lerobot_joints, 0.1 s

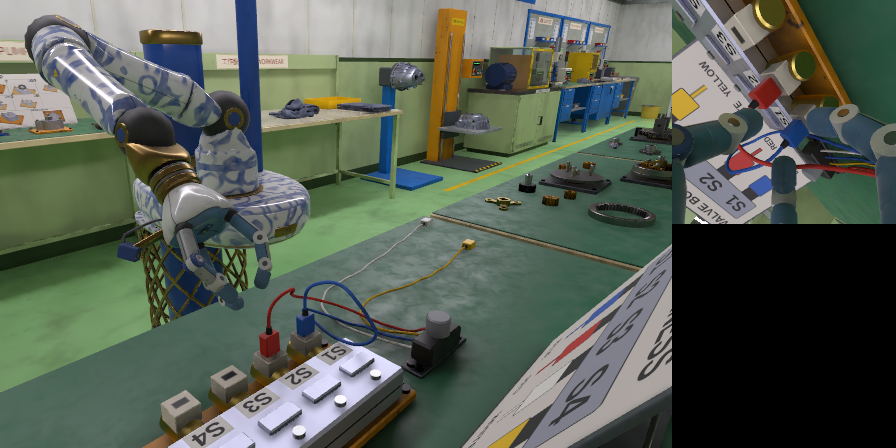R joints -84 -64 -106 112 -77 18 -107, 557 -284 110, 76 7 -65, -37 87 -34, 34, tips 0 -25 146, 22 13 147, -21 12 146. Torso joints 537. Base. Camera 997 -547 376, -68 65 -34, 69 73 1
{"j1.pos": -83.9, "j2.pos": -63.8, "j3.pos": -105.5, "j4.pos": 111.9, "j5.pos": -77.4, "j6.pos": 18.0, "j7.pos": -107.1, "grip.pos": 24, "thumb_x.pos": 0.0, "thumb_y.pos": -24.5, "thumb_z.pos": 146.4, "index_x.pos": 21.9, "index_y.pos": 12.7, "index_z.pos": 146.7, "middle_x.pos": -21.3, "middle_y.pos": 12.2, "middle_z.pos": 146.5, "t1.pos": 537.3, "forward.pos": 0.0, "left.pos": 0.0, "turn_left.pos": 0.0}

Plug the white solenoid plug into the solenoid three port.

{"j1.pos": -84.2, "j2.pos": -55.7, "j3.pos": -104.8, "j4.pos": 117.7, "j5.pos": -75.1, "j6.pos": 19.3, "j7.pos": -95.8, "grip.pos": 24, "thumb_x.pos": 0.0, "thumb_y.pos": -24.6, "thumb_z.pos": 146.4, "index_x.pos": 22.4, "index_y.pos": 13.0, "index_z.pos": 147.0, "middle_x.pos": -22.0, "middle_y.pos": 12.7, "middle_z.pos": 146.8, "t1.pos": 537.3, "forward.pos": 0.0, "left.pos": 0.2, "turn_left.pos": 0.0}
